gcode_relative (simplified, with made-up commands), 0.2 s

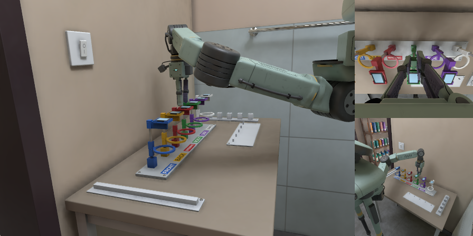R 729 -69 160, -1 0 -100, 6 -100 0, 13. Base. Camera 313 834 324, 42 -88 -22, -90 -42 -5

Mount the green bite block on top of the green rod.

G91 G1 X0.0 Y0.5 Z1.5 A-0.1 B-0.1 C0.0 S27.4
